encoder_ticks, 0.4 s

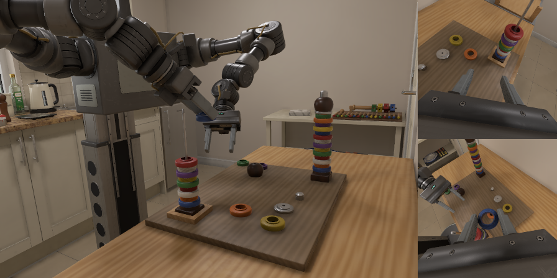R joints 107 54 -106 109 -38 18 -95, 563 -199 289, 24 68 -69, 94 -33 0, 44. L joints 99 18 -124 122 -16 -31 -71, 468 -29 155, 32 -65 -69, -90 -44 -1, 60. Torso joints 732. Camera 989 -715 379, -61 76 -22, 78 62 -5
3270,2659,837,3284,1616,2256,963,44,3179,2257,637,3440,1870,1700,1246,60,732

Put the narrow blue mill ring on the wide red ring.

3339,2728,856,3468,1585,2202,1079,34,3117,2475,624,3484,1905,1759,1046,60,731
